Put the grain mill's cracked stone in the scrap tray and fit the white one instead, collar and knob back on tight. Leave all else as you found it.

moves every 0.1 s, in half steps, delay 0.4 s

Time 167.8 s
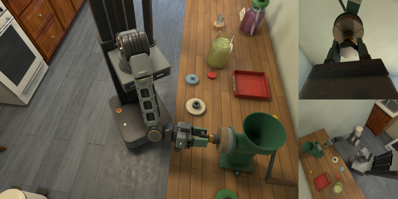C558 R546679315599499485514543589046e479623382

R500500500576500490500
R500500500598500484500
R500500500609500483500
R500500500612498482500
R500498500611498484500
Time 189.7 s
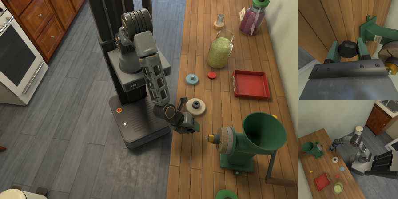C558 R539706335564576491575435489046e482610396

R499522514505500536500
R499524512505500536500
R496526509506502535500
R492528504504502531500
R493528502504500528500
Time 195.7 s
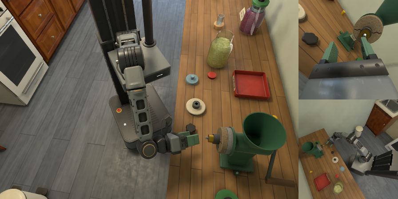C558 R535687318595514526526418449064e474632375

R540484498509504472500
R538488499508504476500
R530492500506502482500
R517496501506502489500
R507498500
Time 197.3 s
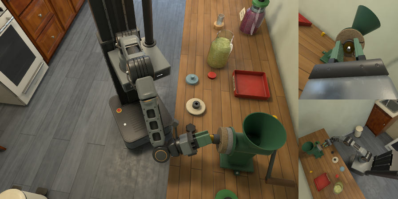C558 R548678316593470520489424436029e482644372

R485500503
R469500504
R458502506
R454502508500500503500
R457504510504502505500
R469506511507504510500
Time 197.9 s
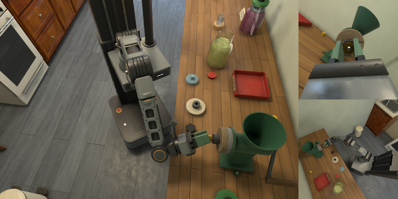C558 R546678316593470520489424436029e482643372

R483506512509506517500
R497510513512508524500
R505512514515510529500
R508514516516510532500
R508514516516510532500
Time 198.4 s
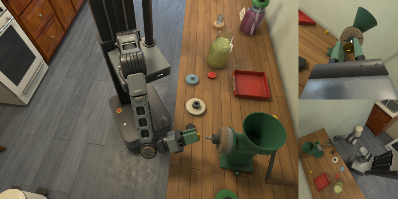C558 R536679319595475517492426433029e476638373

R505514516517512531500
R506514515517512531500
R509514517517512533500
R513516520517512533500
R517520523517512531500
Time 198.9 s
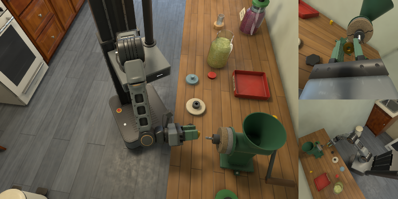C558 R537683323600501506505436424029e475626379

R526524525517510531500
R540528530517510531500
R549532535516512532500
R560538541516512532500
R568540542517512533500
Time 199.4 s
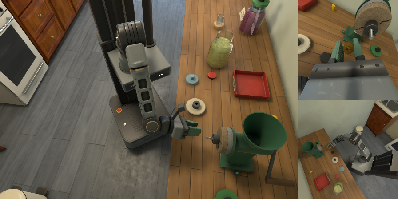C558 R541688328596529497512451413029e476616388

R576542545519512532500
R579544548517512531500
R579546548516512532500
R578544547514512531500
R568542542515512529500
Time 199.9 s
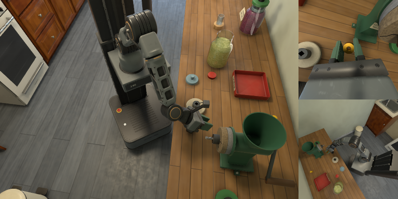C558 R556697338582557494514470406029e485612395

R553542536515512527500
R536540525515510524500
R521538516513510523500
R507536508511508521500
R499530502509508517500
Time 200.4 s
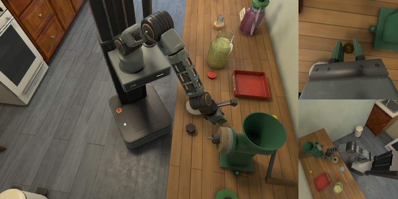C558 R576709350562578496510487401029e500616400

R496522502507506513500
R499512502504504508518
hold
R500502500
hold
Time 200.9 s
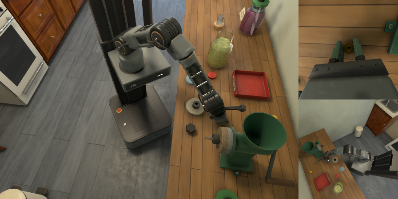C558 R580719353546589500503499400029e508623399

hold
hold
hold
hold
R497494500498498499500
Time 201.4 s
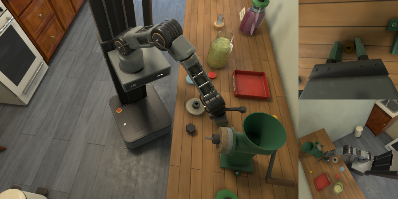C558 R580720353544590501502500400043e509625399

R496486499496496495500
R494474498492492491500
R491464496488488489508
R482458491485486486500
R469456484482484484500
R458454476480482480500
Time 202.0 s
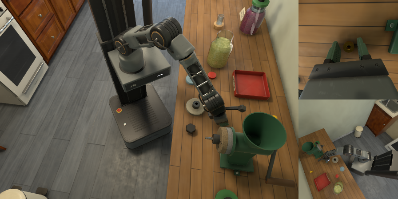C558 R579718353546589500504498400047e508623399

R451454472479480479500
R446454469477480477500
R444454468477480477500
R443454469477478477500
R445454470477478477500
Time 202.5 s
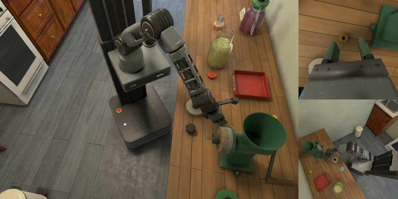C558 R572707349560580494517480403055e500615401

R445452470477478477500
R446452469477478477500
R443454469479480479500
R445456470479480479500
R450458470477480477500
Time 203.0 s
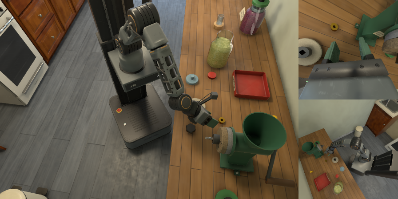C558 R557694341576564492528456414055e487608401

R457464467477480477500
R465472466476480479500
R474480465476480479500
R484488465476480479500
R491496463476480479500
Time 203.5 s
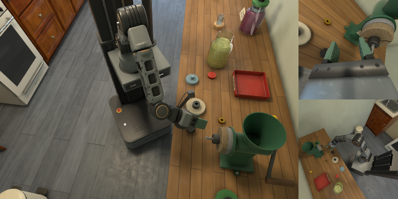C558 R542682333589545496531434432055e478607398

R499502462474482478500
R505506461474482478500
R511506463476482479500
R513506467476482479500
R521506476477482480500
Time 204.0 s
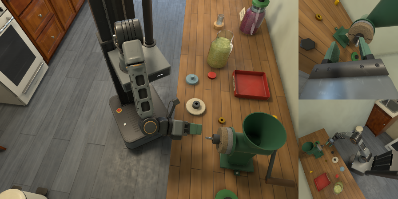C558 R537678323596527505527415455055e474614389

R529504485477484480500
R539500495477484480500
R546498502479484481500
R546498505482484484500
R544498506484486485500
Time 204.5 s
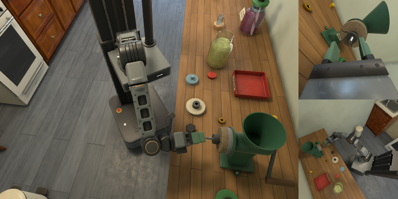C558 R541680315598511518515403479055e476629377

R530498503488490489500
R518498503493494492500
hold
R502500501
R500500500500500500500
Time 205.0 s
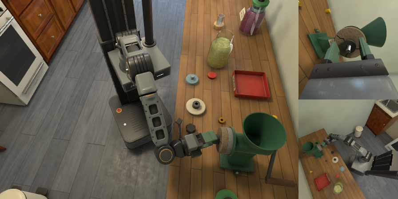C558 R553679315595500530501400498055e482641373

R500500500500500500473
R502500501
hold
hold
hold
hold
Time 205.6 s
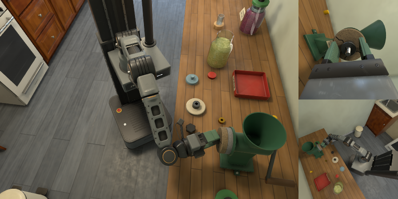C558 R554679316595499532499400500055e484644372

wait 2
R493500500
R484500501
R468500503
R455500506
R447502507
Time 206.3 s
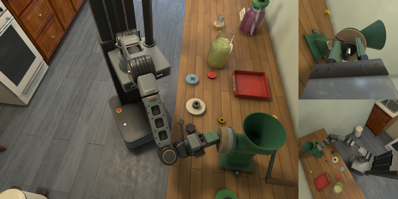C558 R554679316595499532499400500038e484643372

R446502509
R446502509
R448500508
R453498512502500501500
R463494519505504504500
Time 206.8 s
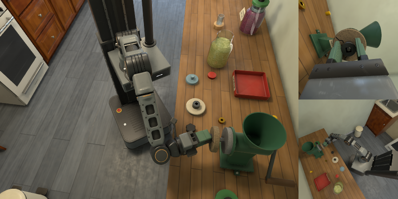C558 R546679317595498532498400500038e480640373

R481482531508508509500
R496478542515512514500
R510476550518516516500
R516472558521518519500
R521470561523518520500
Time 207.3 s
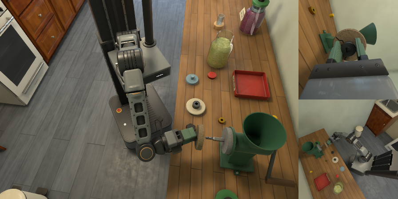C558 R533680320595500531501400498038e473633374

R521472564523520520500
R521474561523520520500
R518474562521518521500
R519474560521518521500
R519474560523520520500
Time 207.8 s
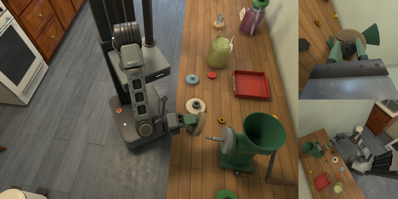C558 R535674334598513517516404479038e473614389

R518474562523518520500
R518472562521518519500
R518472562521518519500
R518474562523520520500
R519476560523520520500
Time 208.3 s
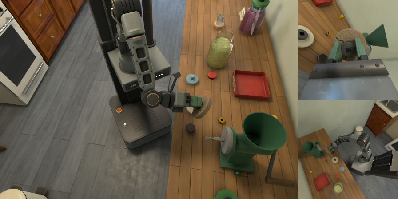C558 R541668350595531503529415455038e472599410

R522478560521518519500
R532486557521516519500
R542494554519516517500
R551504549518516516500
R559512548517516513500
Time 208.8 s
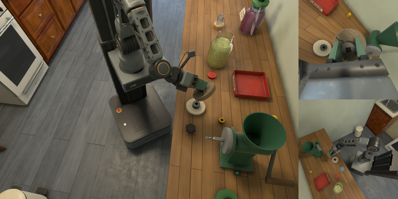C558 R546662367587549494533433433038e468592432

R570522543517514513500
R579530538516514512500
R585536534514514511500
R587540534513512510500
R589540535513512510500
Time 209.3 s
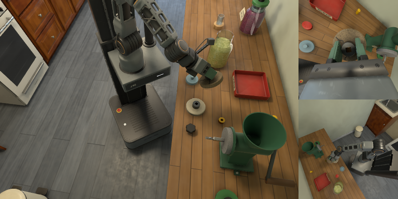C558 R558662381576564492531452418038e467591438

R589540535514514511500
R589540535514514511500
R590542534514512511500
R590542534514512511500
R590540534513512510500
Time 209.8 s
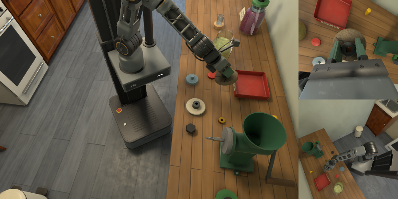C558 R581673391568573492526467409038e483595431

R587540534513514510500
R586540533514514511500
R578540529513512510500
R569538525513510510500
R551534519511510508500
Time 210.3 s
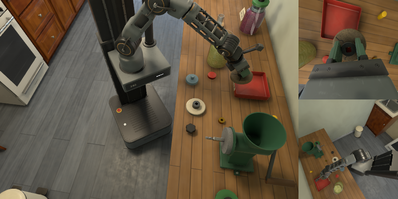C558 R605684400559581495517481403038e505606428

R534530511510510507500
R516526505508508506500
R506522502506506505500
R500516500505504504500
R498508499503502502500
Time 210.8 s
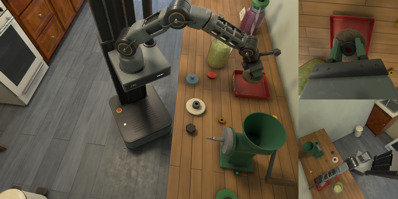C558 R625695408550586499508494400038e523623428

hold
hold
R497496500500500503500
hold
R498498499500500500500
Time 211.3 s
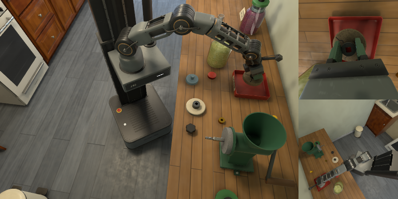C558 R628701409547588501503500400038e527629427

hold
hold
R499494502
hold
R497498500
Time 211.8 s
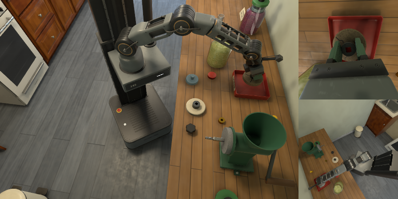C558 R628701409546589501503500400038e527630427

R498504499
R498514496
R498526496
R496534495
R496534495
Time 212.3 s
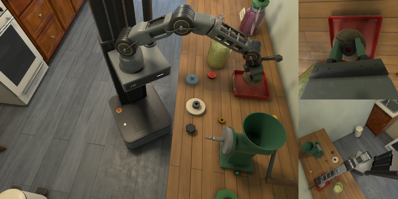C558 R628702409546589501503500400038e527629427

R498528496
R498524499
R498514499
R497506500
R497504500500500500524
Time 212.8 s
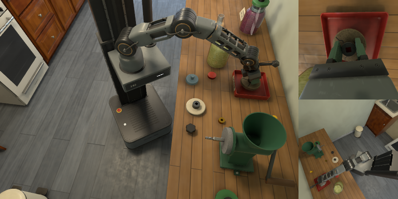C558 R628710408546589501503500400038e529633426

hold
R500502500
hold
hold
hold
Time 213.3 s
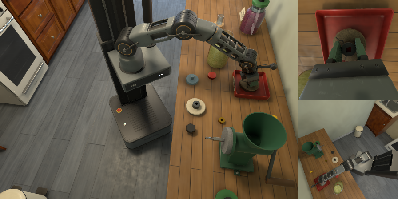C558 R628714408546589501503500400038e530635426

hold
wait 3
R497494500500498503500
R496488502500494503500
R493476500499490502500
R487470497500488503500
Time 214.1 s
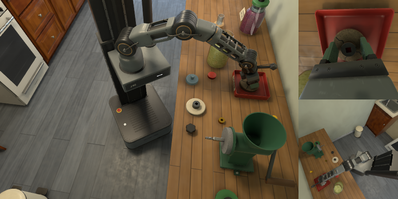C558 R628714408546589501503500400062e530635426

R472468491499488504500
R454472485500488503500
R434478475
R418482465
R408486462
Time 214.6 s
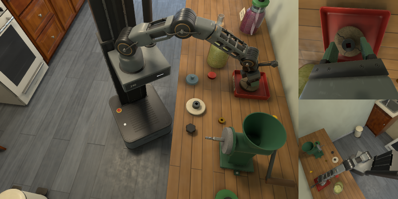C558 R625709407543590505510500401062e529632425

R404490462
R405490460
R405490460
R403490459
R403490459
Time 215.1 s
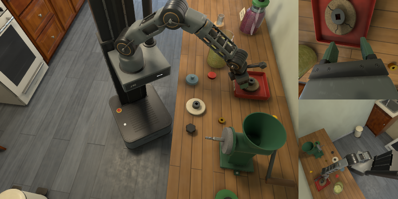C558 R605704399543590506515500401062e517618422

R405490460
R405490460
R405490460
R405490460
R412492463
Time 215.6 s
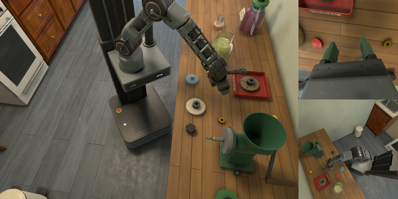C558 R580701389543590506515500401062e502606420

R420494467
R436498471500498503500
R451502478500496503500
R465506486500494503500
R479506491499494502500
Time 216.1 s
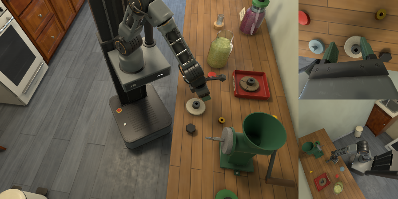C558 R555699379543590506515500401062e488599419

R488506496499494502500
R494504498
R497502498
hold
hold
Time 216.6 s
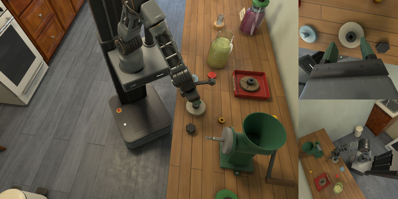C558 R545699374541591508519500402062e483598418

hold
R503504500500494500500
R506510499500488500500
R508520499500480500500
R513528500500472500500
R516532499500466500500
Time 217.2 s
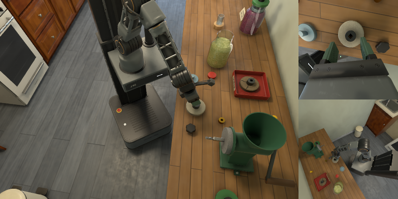C558 R544700374541591508520500402062e483598418

R514534498499468502491
R513534500500474500500
R512532501500482500500
R509530502
R505526504500498500500
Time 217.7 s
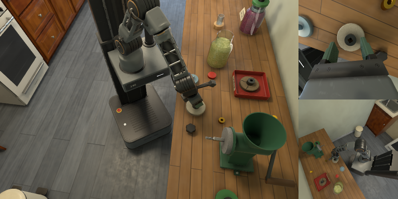C558 R547706374538591516540500408062e488602412

R502518501
R500510500
R500504500
hold
R500500500500500500475
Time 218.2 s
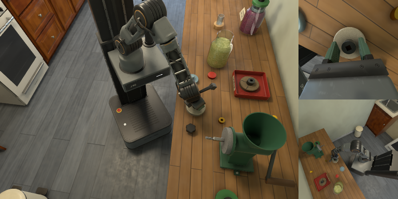C558 R549714374535591521552500415053e493607407

hold
R500502500
hold
hold
hold
hold
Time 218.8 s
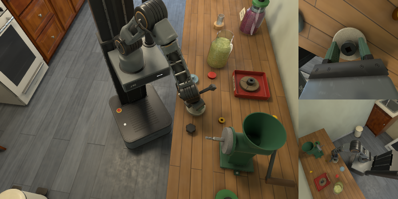C558 R550715374535591521552500415052e494608406

hold
R500494500500500497500
R500488500498498496500
R501476498496496489500
R501468496492494484500
R495460486489494479500
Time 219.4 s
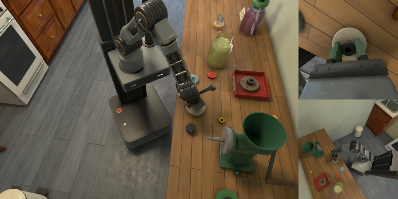C558 R550716374535591521552500415037e494608406

R491462478488492476500
R486464469487492470500
R482468464484490468500
R480468460483490467500
R480468460484488468500
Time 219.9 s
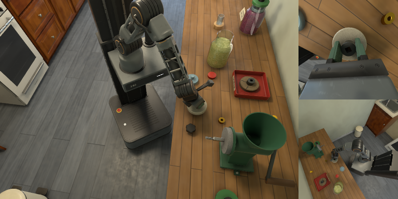C558 R549709372546587517555487418037e490605409

R480468460484488465500
R479468459484490465500
R478468460483490467500
R479468461483490467500
R480468460484488465500
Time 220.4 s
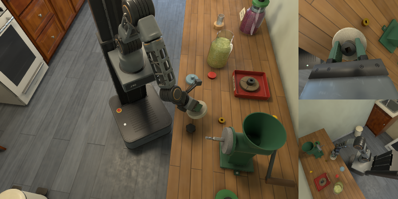C558 R545701362568572512555460427037e483603407

R480470457484488465500
R481472453484490465500
R482472451484490465500
R482472448483490467500
R480474447483490467500
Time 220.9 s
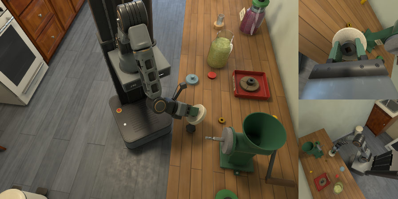C558 R539693352587549511545434440037e477605401

R481476445484490465500
R482478444484490465500
R482478441484490465500
R481476443484490465500
R486478449486490469500
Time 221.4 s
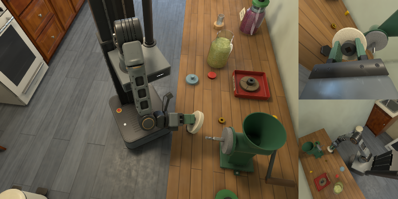C558 R534686338597522514526414455037e474613389

R491480456488492473500
R501484466491494478500
R511490476494496485500
R520494487496500492500
R522494494498500496500
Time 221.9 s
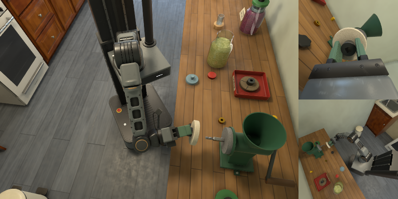C558 R530681323597496523503405469037e472628377

R517496498
R511498498
hold
R502496501
hold
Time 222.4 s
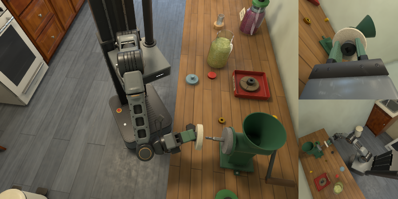C558 R534679318596488526495404473037e474636373

R500496500500500497500
hold
hold
R504498501
R510498500498502499500
R511498498
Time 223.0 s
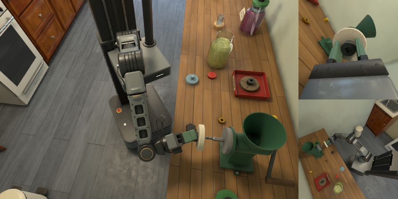C558 R535679318596487526495404473037e474636373

R511496498500500497500
R511496498
R511496498
R510496500
R510498500
